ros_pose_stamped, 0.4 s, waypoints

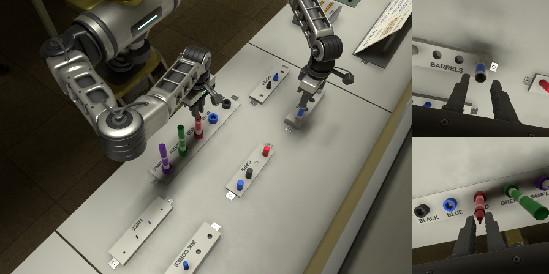R 294 -24 144, 0 0 -100, -1 -100 0, 16. L 534 229 128, 0 0 -100, -1 -100 0, 34. Base. Camera 667 -479 906, -33 43 -84, 80 60 0
right_pose: {position: {x: 0.2938, y: -0.0236, z: 0.1436}, orientation: {x: 1.000, y: -0.004, z: -0.001, w: 0.002}}
right_gripper: {position: 0.0157}
left_pose: {position: {x: 0.5344, y: 0.2292, z: 0.1280}, orientation: {x: -1.000, y: 0.007, z: 0.000, w: 0.001}}
left_gripper: {position: 0.0337}
base: {forward: 0.0000, left: 0.0000, turn_left: 0.000}

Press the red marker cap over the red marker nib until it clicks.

right_pose: {position: {x: 0.2933, y: -0.0232, z: 0.1462}, orientation: {x: 1.000, y: -0.003, z: -0.001, w: 0.002}}
right_gripper: {position: 0.0162}
left_pose: {position: {x: 0.5344, y: 0.2291, z: 0.1288}, orientation: {x: -1.000, y: 0.007, z: 0.000, w: 0.001}}
